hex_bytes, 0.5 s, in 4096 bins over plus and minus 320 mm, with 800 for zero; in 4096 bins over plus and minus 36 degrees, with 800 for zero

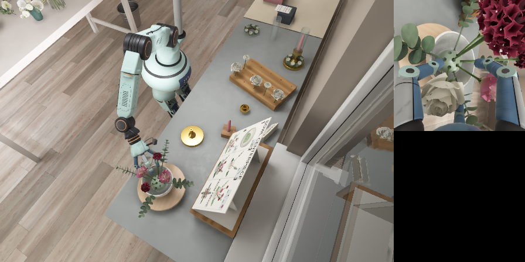R -295 1084 418, 40 61 -68, -58 -40 -71, 66, tips 0 -42 146, 35 20 146, -35 21 147. Base. Camera 1236, -6 87 50, 100 7 0

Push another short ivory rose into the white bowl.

7E47F17918008008006BE8007D78008278168007DA813800800800800
